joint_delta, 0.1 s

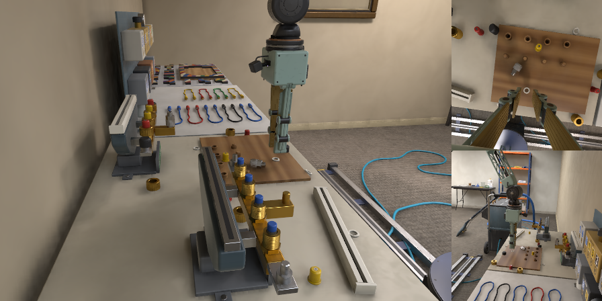R joints 8 54 95 0 31 -9, 849 -119 63, 0 0 -100, 0 -100 0, 33. Torso joints 191. Base. Camera 1117 659 379, -15 -91 -39, -99 16 1

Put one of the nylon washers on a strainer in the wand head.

R500515498500485500499 B500500500
